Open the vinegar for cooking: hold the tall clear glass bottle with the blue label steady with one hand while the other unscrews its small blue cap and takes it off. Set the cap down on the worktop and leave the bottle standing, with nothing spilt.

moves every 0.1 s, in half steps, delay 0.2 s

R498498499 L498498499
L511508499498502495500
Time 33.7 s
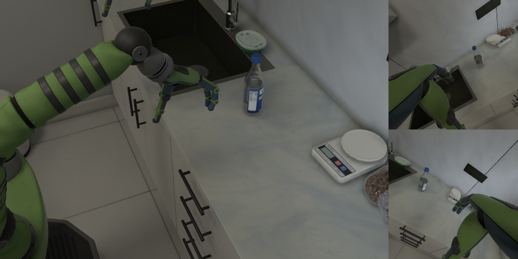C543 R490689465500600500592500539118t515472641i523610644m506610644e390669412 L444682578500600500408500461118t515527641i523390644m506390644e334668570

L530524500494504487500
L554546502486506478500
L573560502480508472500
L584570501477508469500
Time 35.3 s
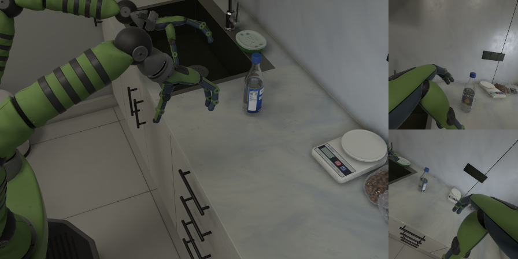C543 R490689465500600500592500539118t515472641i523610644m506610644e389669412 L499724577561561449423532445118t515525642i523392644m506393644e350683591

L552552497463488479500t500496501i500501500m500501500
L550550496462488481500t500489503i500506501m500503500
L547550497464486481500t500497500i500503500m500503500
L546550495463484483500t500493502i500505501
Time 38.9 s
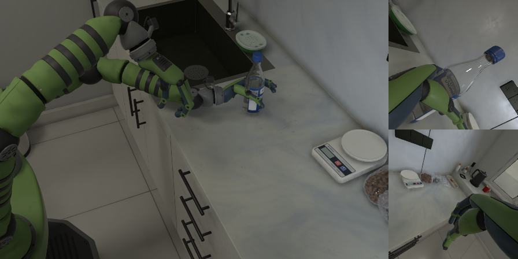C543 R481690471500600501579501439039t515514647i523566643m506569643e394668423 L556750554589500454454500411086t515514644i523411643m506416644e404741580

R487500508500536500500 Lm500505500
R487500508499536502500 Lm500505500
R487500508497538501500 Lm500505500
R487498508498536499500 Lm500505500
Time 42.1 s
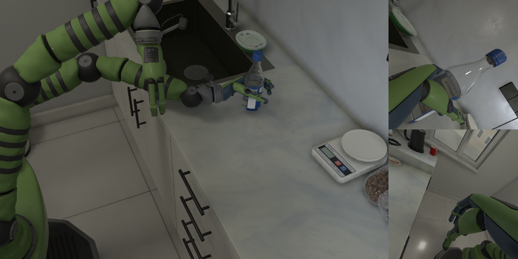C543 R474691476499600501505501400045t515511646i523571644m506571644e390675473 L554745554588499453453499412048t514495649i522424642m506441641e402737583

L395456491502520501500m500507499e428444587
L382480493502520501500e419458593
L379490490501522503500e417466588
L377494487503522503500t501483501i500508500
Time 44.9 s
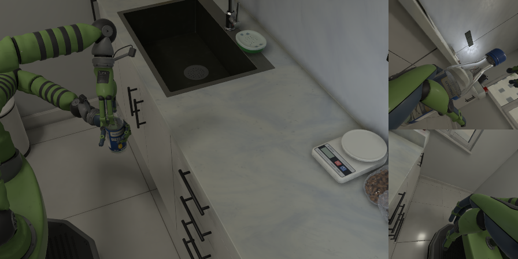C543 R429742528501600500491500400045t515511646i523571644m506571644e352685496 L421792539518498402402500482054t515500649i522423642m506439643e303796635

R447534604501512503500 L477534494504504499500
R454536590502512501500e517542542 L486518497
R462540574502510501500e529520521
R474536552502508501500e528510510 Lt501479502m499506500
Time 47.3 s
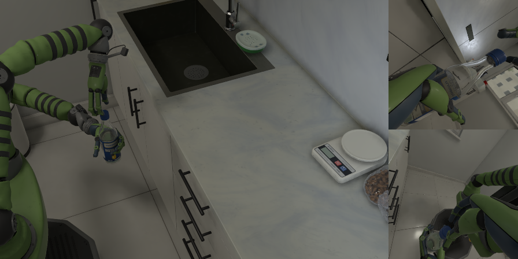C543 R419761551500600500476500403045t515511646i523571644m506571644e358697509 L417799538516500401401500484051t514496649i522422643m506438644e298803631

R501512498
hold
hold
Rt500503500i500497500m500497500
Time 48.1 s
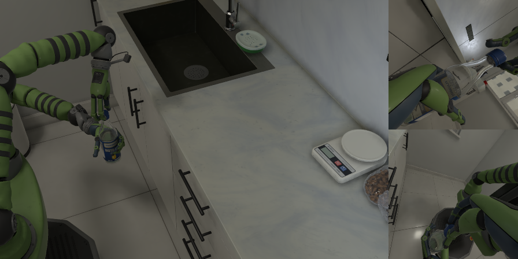C543 R419764551500600500476500403033t515517647i523565644m506566644e358698510 L417799538516500401401500484051t514496649i522422643m506438644e298803631

Rm500499500
Rt500507500i499496499m500497499
Rt502523500i498489495m500493497
Rt503536498i497482492m500489496
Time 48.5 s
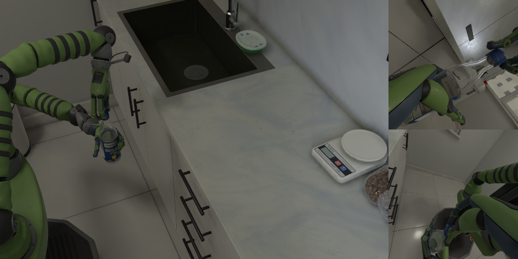C543 R419764551500600500476500403030t515519647i523562644m506566644e358698510 L417799538516500401401500484051t514496649i522422643m506438644e298803631

R499498497500492500500m500489496
R497498497500482500500t502530497m500486495
R497498497500474500500i498482494
R499498497500468500500t501530496i498481493m500485494
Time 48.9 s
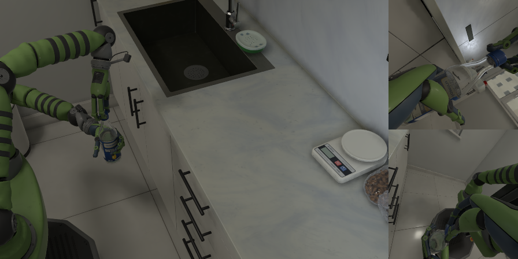C543 R419764551500600500483500402024t516525648i523561643m506566644e357698510 L417799538516500401401501484051t513496649i523422643m506438644e297804630

R498498499500466500500t500529497i498482494m500486495 Lt503481501
R498500499501464498500t498527497i498485494m500487495
R499500497501460498500t497523498i498487495m500489496
R496498499501458498500t497517499i498493497m500491497 Lt504479502
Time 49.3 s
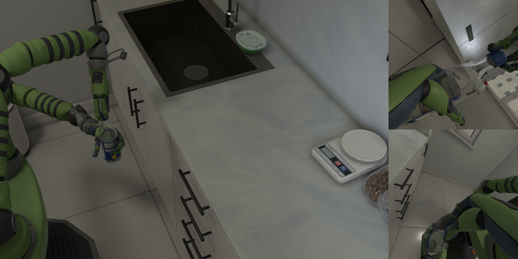C543 R420764551500600500501500400021t518526647i523557642m506565644e354696508 L417799538516500401401501484054t513499649i523422643m506438644e297803630

R496498499500458500500t496508500i499498499m500494498
R494500498500456500500t495500500i500503501m501496499
R495500496502456501500t495499500i500504502
R493498496502460501500t496503500i500501501m500493498
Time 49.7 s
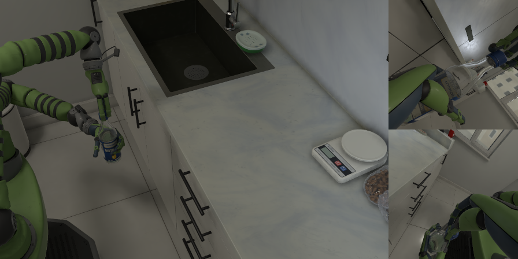C543 R419764551500600500528500404021t517525647i523558642m506565644e350693504 L417799538516500401401501484050t514495649i523422643m506438644e297804630

R494498498501472498500t497509500i499495499
Rt497512499i499493497m500493497
hold
Ri500496499m500492498
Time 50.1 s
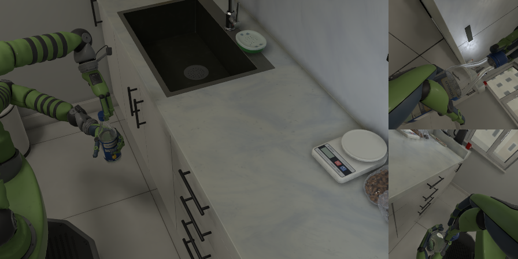C543 R419764551500600500546500411018t517527647i522555642m506564644e347689500 L416799538516500401401502484051t514496649i523422643m506438644e297804630

Rt496505500i500500501m500493498
Rt498502500i500500501m500496499
Rt500500501i500500499m500500499
Rt500499500i500501499m500501500
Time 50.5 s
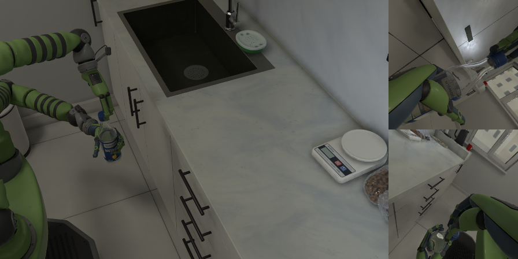C543 R419763551500600500547500411018t517527647i522555642m506565644e347689500 L416799538516500401401502484051t514496649i523422643m506438644e297804630

Rt499499500i500502499m500502500 Lt505481501i499508500m499508498
Rt499498500i500503500m500502500
Rt499497500i500503500m500503500
Rt498486499i500511501m500508499 Lt504479502m500507499
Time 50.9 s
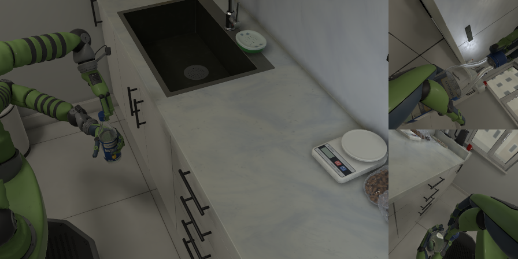C543 R419764551500600500547500412023t518525647i523558642m506568644e346689500 L416799538516500401401502484055t514500648i522422643m506438644e297804630

Rt497483499i500515502m500510499
Rt498488499i500516502m500506499
Rt499496499i500507501m500501500
Ri500499500m500496500 Lt501482501i500510500
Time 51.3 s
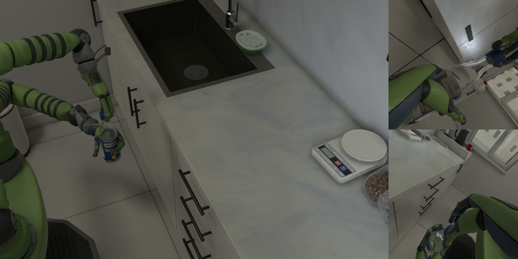C543 R419764551500600500547500412051t515509646i523574644m506577643e346689500 L417799538516500401401501484050t517495650i522422643m506438644e297804630

Rm500495500
Rm500496500
Rt499499500
hold
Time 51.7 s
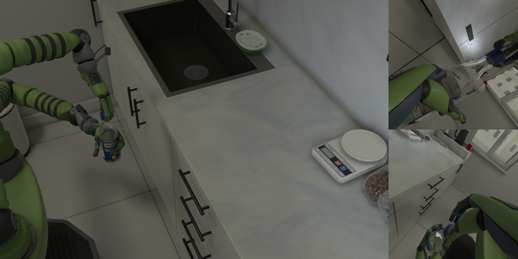C543 R419764551500600500547500411045t516512646i523572643m506572643e346689500 L417799538516500401401500484050t517495650i522421643m506438644e298803631

Rt499502500i500498500m500498500
R497500497t500504501i500499500m500499500 Lt500482501
R496502499t501512501i500494499m500497499
Rt500504500i500497500m500496500
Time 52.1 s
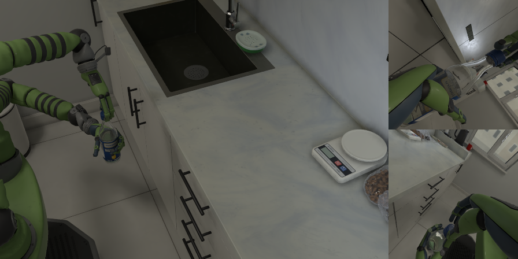C543 R419764551500600500546500411043t515513646i523570643m506570643e346689500 L417799538516500401401500484050t517495650i522421643m506438644e298803631

Rt500507499i500492500m500491500
Ri500490501m500489501
Rt500502500i500497500m500501500 Lt500482501
Rt500514500i499494497m500498497
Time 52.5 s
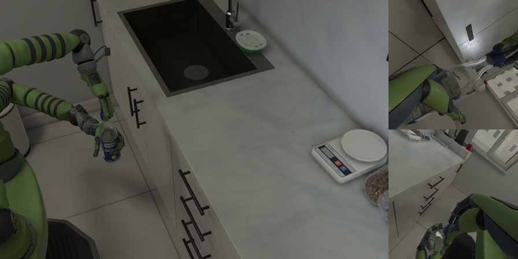C543 R419764551500600500546500411030t515520647i523564644m506565644e346690500 L417799538516500401401500484050t516495650i522421643m506438644e298803631

Rt501529499i498487493m500494495
Rt502533498i498484493m500490496
Rt501523499i498487495m500492497
R497498497500490500500t502525499i498485495m500490497
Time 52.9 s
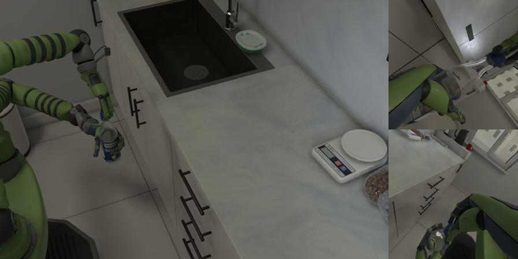C543 R418764551500600500546500411027t515524647i523564643m506566643e346690500 L417799538516500401401500484050t515495650i522421643m506438644e298803631

R497498497500480500500t502528498i498483494m500489496
R497498497500472500500t502532497i498481492m500488495
R499498496500470500500i497480492m500487495
R499498497500466500500
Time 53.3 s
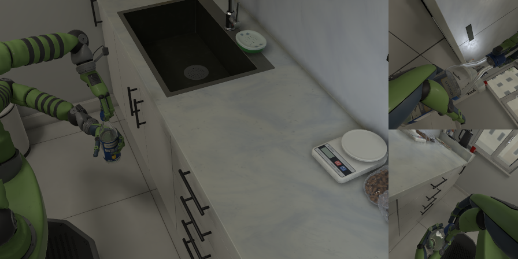C543 R418764551500600500555500417026t516525647i523564643m505567643e345688498 L417799538516500401401500484050t515495649i522421643m506438644e298803631

R499498497500464500500
R497498497500460500500
R497498497503458499500t497531497m501489496
R497498497503456499500
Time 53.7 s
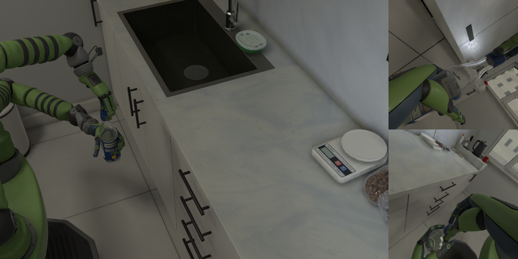C543 R418764551499600500573500431025t520525647i522564643m505565643e343684493 L417799538516500401401500484051t515495649i522421643m506438644e298803631

R499498496501456498500t494531496e488478466
R499498497501456498500
R497500497500460500500
R497500497500472500500
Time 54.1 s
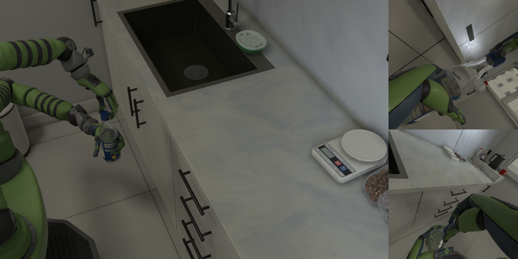C543 R418764551500600500589500454025t516525647i522564643m505566644e342679486 L417799538516500401401500484051t515496649i522421643m506438644e297803631

Rt501523498i499486495m501488495 L499496497503502499500
Rt502519499i499489497m500489496 Lt500482501
Rt503524499i499487496
Rt504522499i499489496
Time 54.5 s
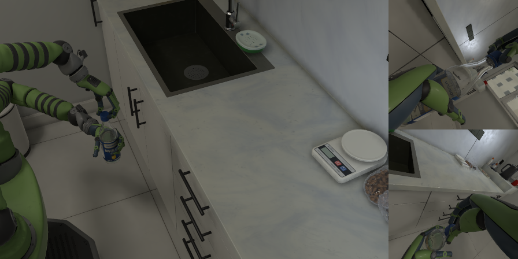C543 R418764551500600500594500465026t511524647i523563643m506567644e342677483 L416799538515499401401500485051t515496649i522422643m506438644e298804630

R499498497502486501500t504519500i499491497m500490497
R500498500502462501500t503513500i499494498m500492497
R499498497500432500500t502511500i499495498m500493497
R499500496500404500500i499495499
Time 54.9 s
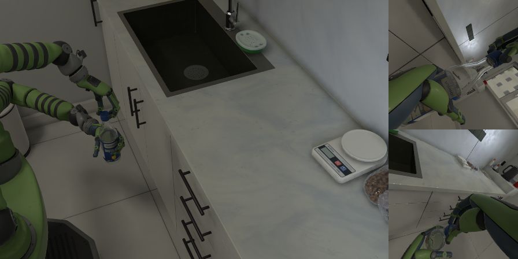C543 R418764551500600500597500475026t514523647i523563643m506567644e342676480 L417799538515499401401499485051t514495649i522421643m506438644e298804630

R496500494502388501500t501514500i499494498
R496500492502384501500t501519500i498492498m500493498
R498500493502392501500t501524499i498489496m500492497 L499496497
R500500494502408501500t501524498i498488496m500491497
